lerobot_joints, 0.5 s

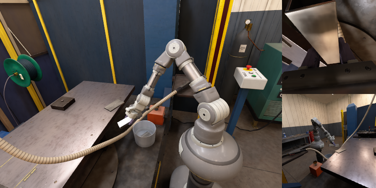R joints 44 43 42 127 53 -23 -130, 524 -62 308, 53 -2 -85, -70 56 -44, 44. Torso joints 88. Camera 179 644 983, 28 -81 -52, -95 -29 -6
{"j1.pos": 44.0, "j2.pos": 42.8, "j3.pos": 41.8, "j4.pos": 126.8, "j5.pos": 52.6, "j6.pos": -23.2, "j7.pos": -130.1, "grip.pos": 47, "t1.pos": 88.1}

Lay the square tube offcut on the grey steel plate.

{"j1.pos": 15.6, "j2.pos": 32.8, "j3.pos": 2.3, "j4.pos": 114.9, "j5.pos": 69.1, "j6.pos": 9.9, "j7.pos": -139.5, "grip.pos": 36, "t1.pos": 87.4}
